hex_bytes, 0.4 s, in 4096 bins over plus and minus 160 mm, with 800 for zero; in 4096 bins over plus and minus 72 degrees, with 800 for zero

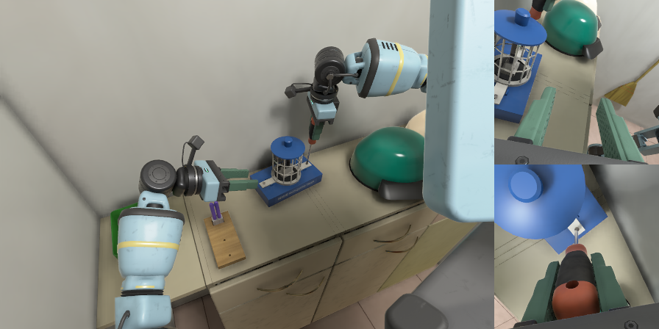R 171 496 626, -4 100 9, -7 -9 99, 31. L -26 472 425, 88 36 31, 41 -24 -88, 44. Base. Camera 690, -4 71 71, 100 6 0

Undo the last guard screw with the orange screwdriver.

7FD7FB831800801B19FFF8008008008008008009A7800800800
